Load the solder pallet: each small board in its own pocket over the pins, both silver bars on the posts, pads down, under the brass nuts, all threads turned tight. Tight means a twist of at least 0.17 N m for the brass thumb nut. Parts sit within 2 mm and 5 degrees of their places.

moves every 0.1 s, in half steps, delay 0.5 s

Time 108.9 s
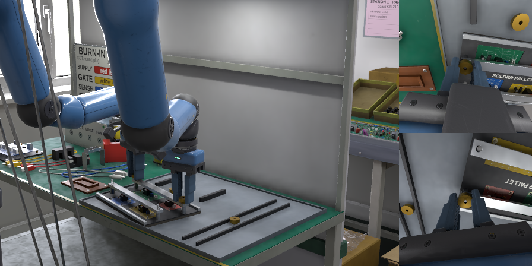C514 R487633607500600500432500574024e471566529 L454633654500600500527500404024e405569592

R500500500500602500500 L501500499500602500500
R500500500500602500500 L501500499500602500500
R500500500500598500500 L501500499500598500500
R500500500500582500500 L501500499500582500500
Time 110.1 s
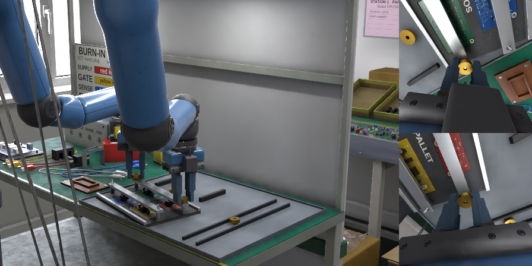C514 R487633607500600500593500536024e471566529 L454633655500600500400500509024e405569592

R500500500500516500500 L500500500500516500500
R501500499500534500500 L500500500500534500500
R501500499500542500500 L500500500500542500500
R501500499500542500500 L500500500500542500500
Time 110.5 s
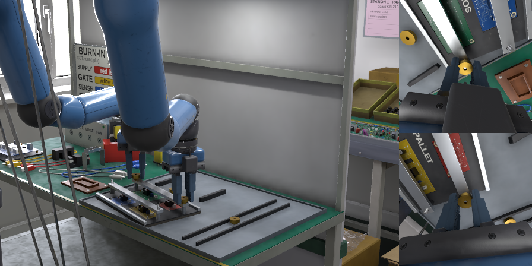C514 R487633607500600500590500544024e471566529 L454633655500600500400500500024e405569592

R500500500500528500500 L500500500500528500500
hold
hold
R500500500500502500510 L500498500500502500510
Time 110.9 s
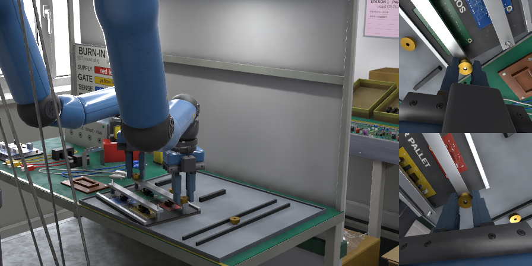C514 R487633607500600500596500527024e471566529 L454633655500600500402500519024e405569592

hold
hold
hold
R500498500
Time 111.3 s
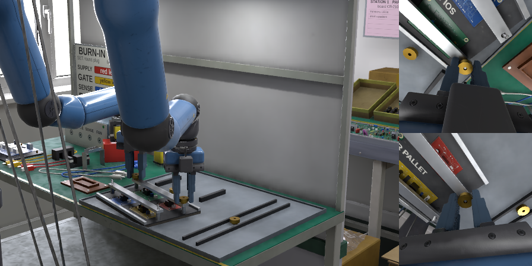C514 R488633607500600500599500515024e471566529 L454633655500600500405500530024e405569592

hold
R500494500500498500500 L499496499500498500500
R500472500500488500500 L501478499500490500500
R504446498500472500500 L504456498500476500500
R514428494500440500500 L514442496500448500500
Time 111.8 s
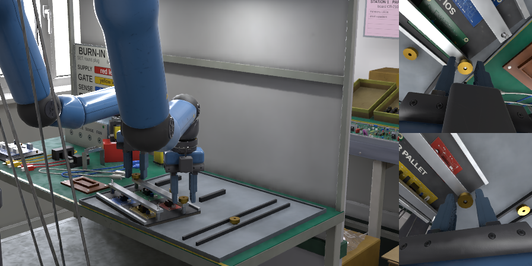C514 R488633607500600500599500515035e471566529 L454632655500600500405500531034e405569592

R523424489500412500500 L524440494500422500500
R530438487500398500500 L534454492500408500500
R536458487500394500500 L538474494500404500500
R537474485499392499500 L537486495500404500500
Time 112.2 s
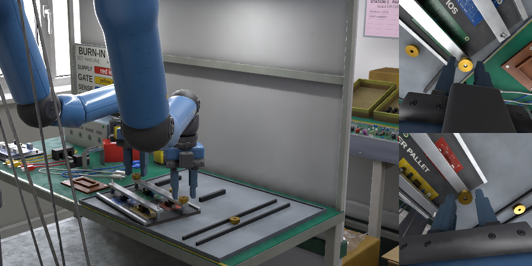C514 R488626607500600500597500525035e471567528 L454628655500600500402500522034e405569592

R537482485499392499500 L532492494499404499500
R535490485500394500500 L532496494499404499500
R535494485500394500500 L531498493500404500500
R535498485500392500500 L529502494500404500500
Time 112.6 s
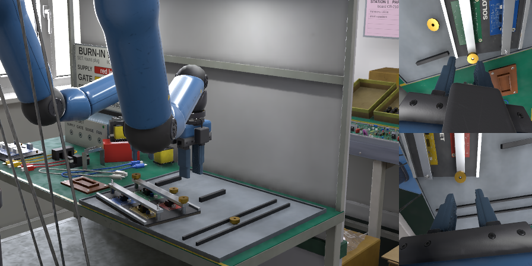C514 R494613604500600501555500584035e473567527 L461618653500600501410500457034e408568593

R535502485500394500500 L529506494500404500500
R535508485499394499500 L529510494500402500500
R533512487499392499500 L529516494499402499500
R533516487500392500500 L528524496499404499500
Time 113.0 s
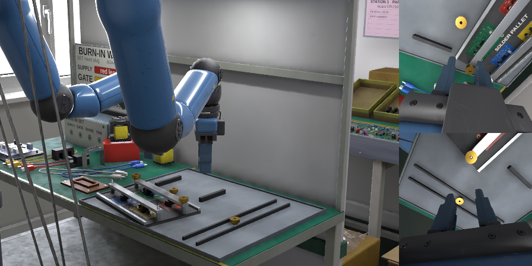C514 R502610601500600500476500597035e476567526 L468617652500600500462500408034e413566595

R530524487500394500500 L525532496500404500500
R528534487500394500500 L522544496501408499500
R526544489500394500500 L517556496501416499500
R522562490501396499500 L508554497500440500500
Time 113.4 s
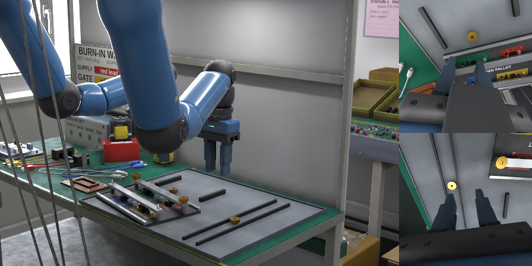C514 R510612597500600500413500549035e478567526 L475619651500600500534500406034e416565596

R517574493501404499500 L503542500500464500500
R510568495500430500500 L500524500500482500500
R504552498500458500500
R500528500501482499500
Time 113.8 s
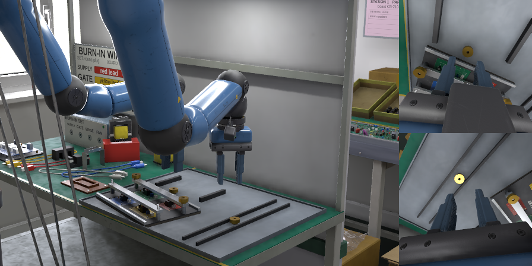C514 R517619595499600500404499471035e480567524 L480629650500600500586500449034e420563598

hold
R499498499500500500500
hold
R500500500 L500500500
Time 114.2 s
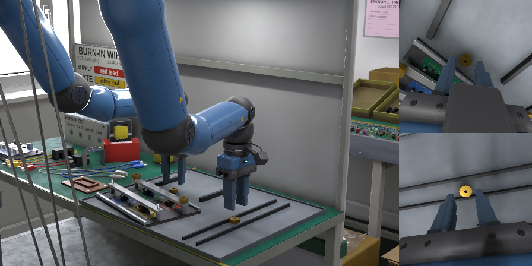C514 R519634594499600500433499425035e481567524 L480635650499600500594501465034e421562598

R500506500 L500506500501502499500
R500512500 L501512499
R500516500 L500516497
R499518499 L500516500
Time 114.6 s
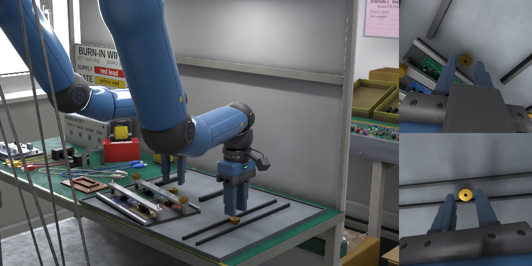C514 R519635594500600500435500424035e481567524 L480635650500600500594500465034e421562598

R499516499 L500516500
R500514500 L499514499
R500508500 L500510500
R500504500500502500486 L500506500499500499486
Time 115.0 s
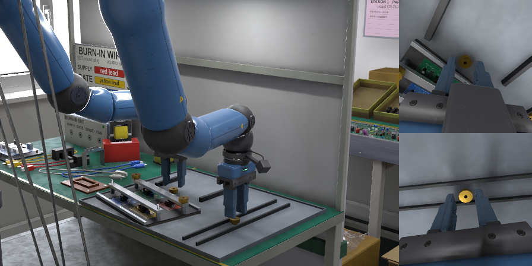C514 R519638594500600500435500424035e481566525 L480638649500600501593500464034e421562598

R499504499
L500500500500500500500
hold
hold
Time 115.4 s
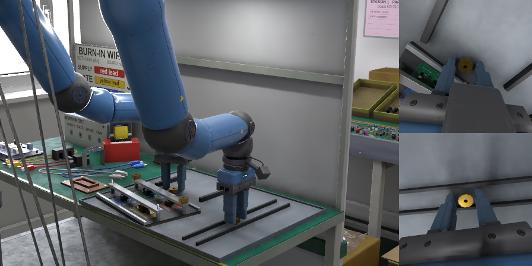C514 R519641594500600500435500424035e481566525 L480641650500600501593500464034e422562599

hold
L500498500500500500495
hold
R500496500 L499496499
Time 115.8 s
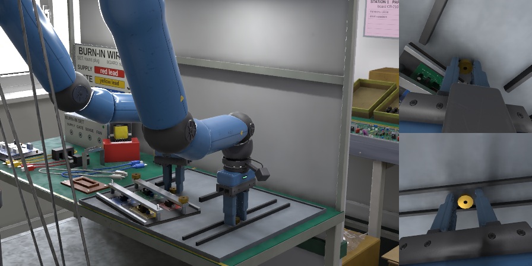C514 R519641594500600500434500425035e481566525 L480641650500600500593500464024e422562599

R500476500500500500495 L499476499
R493454499500494500500 L493452499500492500500
R467442500500472500500 L470442495500460500500
R442442502500446500500 L447444493500426500500
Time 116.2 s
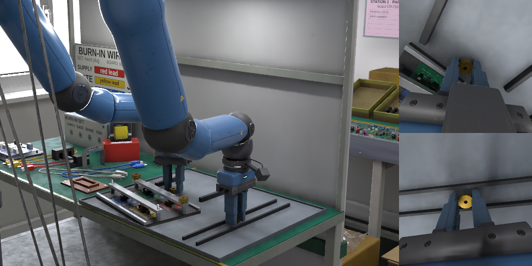C514 R519641594500600500434500425024e481566525 L480641650500600500593500464024e422562599

R431460502500426500500 L440464492500408500500
R429482504500414500500 L446484492499402501500
R438494503500408500500 L454496494497400500500
R448496504500406500500 L461496495500400500500
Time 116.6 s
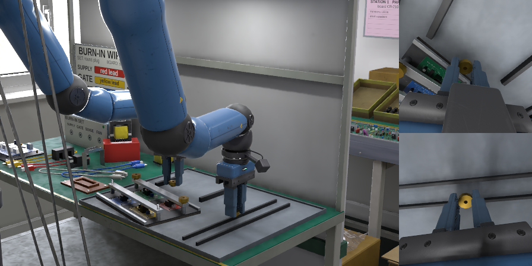C514 R516633594500600500442500419024e479567523 L478632649501600500597500477024e418564596

R451496504499406501500 L464496495500400500500
R449494503499406501500 L466496493500400500500
R445494502501406501500 L464496495500400500500
R436494502501408501500 L461496495500400500500
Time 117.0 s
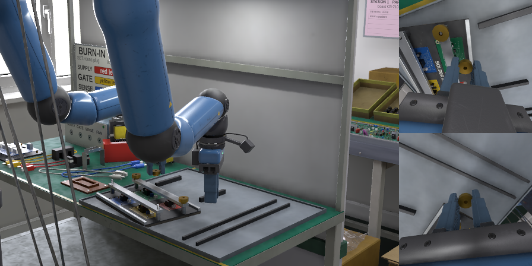C514 R501627594501600500501500400024e473569520 L466627648501600500588499548024e409568591

R425496503500416500500 L457496494500400500500
R421498504500428500500 L453496493499400499500
R438508503500454500500 L443496492499404499500
R463514502499476501500 L436500491499414501500
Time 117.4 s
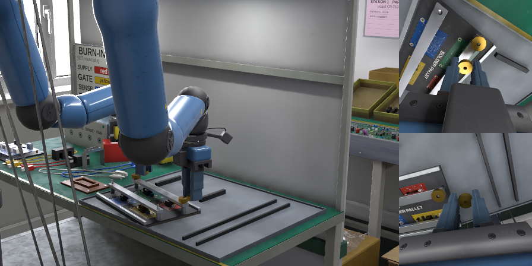C514 R490626595500600500567500426024e470570518 L458627646500600500530499595024e404571587

R484510499 L446508492499438501500
R496502499501498501500 L464514495500464500500
L484510497501484501500
L496502499
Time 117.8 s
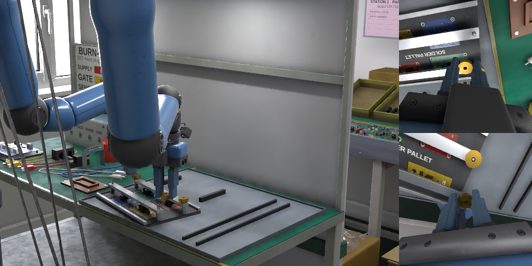C514 R474626596501600500595499469024e466571517 L447626645501600500456500590024e397572582

L500500500
hold
R500500500
R500504500 L500502500
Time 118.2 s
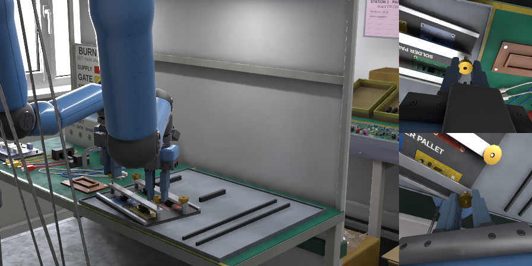C514 R472628596500600500597500474024e465571516 L439628644501600500430500571024e393573578

R501506501 L499506499
R501506501 L499506499
R500506500 L500508500
R500508500 L500508500
R500510500 L500508500
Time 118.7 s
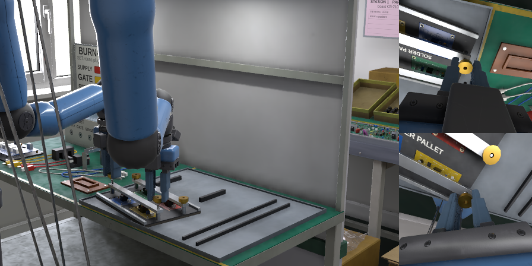C514 R472628596500600500596500474024e466571516 L439628644500600500430500571024e393573578

R500512500 L500506500
R500514500 L500506500
hold
hold
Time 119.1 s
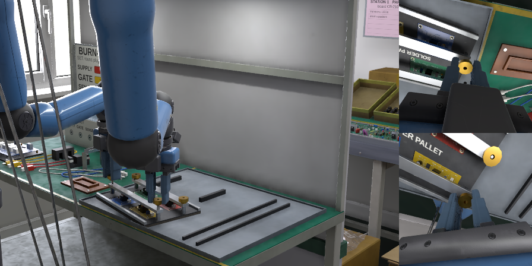C514 R472629596500600500596500474024e466571517 L438630644500600500430500571024e393573578

R503502500500550500500 L501504501499550501500
R504502498500600500500 L501504501499598501500
R504502498500616500500 L501504501500614500500
R503502497500616500500 L501504501500616500500
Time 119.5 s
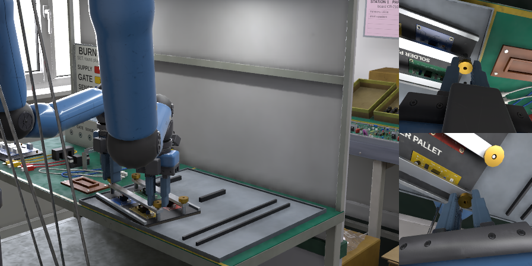C514 R472631596500600500596500474024e466571517 L438631644500600501430500571024e393573578

R504502496500616500500 L501504501500618500500
R503502494500616500500 L501504501500618500500
R503502494499616499500 L501504501500618500500
R501502493499616499500 L501504501500618500500
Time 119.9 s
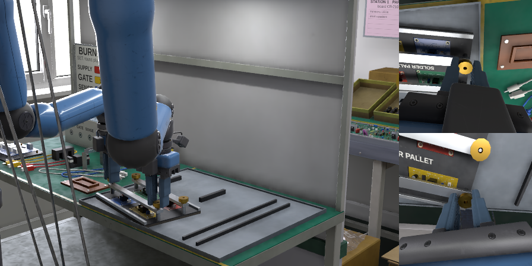C514 R472631596500600500573500432024e466571517 L438631644500600500470500595024e393573578

R501502493500616500500 L501504501500616500500
R498502493499616501500 L501504501500616500500
R498502493497616500500 L501504501500618500500
R495502493497616500500 L501504501500618500500
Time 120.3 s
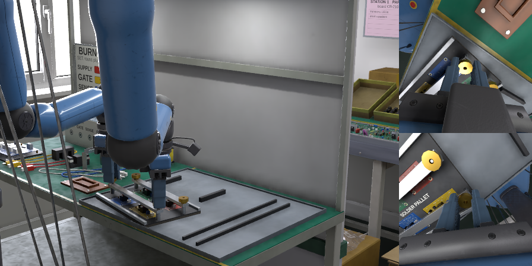C514 R473631596500600500483500402024e466571516 L438631644500600500564500577024e393573578

R495502493497616500500 L500504500500618500500
R495502493499616501500 L500504500500618500500
R494502495499616501500 L501504499501616499500
R496502496499616501500 L501504499501616499500
